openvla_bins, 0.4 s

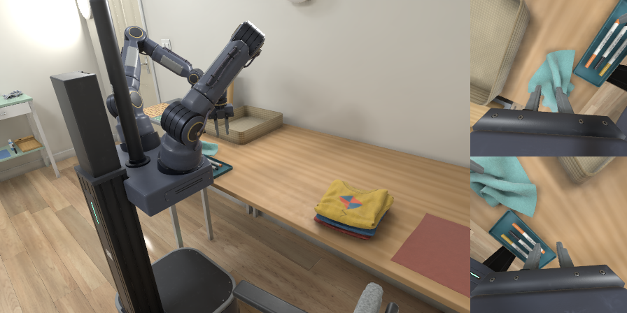R -56 -109 1382, 9 90 44, 99 -13 8, 32. L -161 -164 1518, 9 90 43, -38 43 -82, 29. Base. Camera 1423, -8 -89 -44

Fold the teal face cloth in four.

96 147 170 131 162 146 67 111 143 175 128 133 131 68 128 128 128
